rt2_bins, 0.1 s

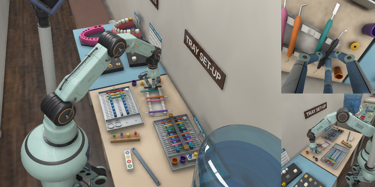R 472 362 27, 1 0 -100, 7 100 0, 12, tips 0 -16 146, 11 7 146, -11 7 146. Base. Camera 212 -934 1168, 10 73 -67, 99 -16 -2

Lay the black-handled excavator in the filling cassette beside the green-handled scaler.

0 127 128 132 128 128 128 255 128 128 128 128 128 128 128 128 128 128 128 128
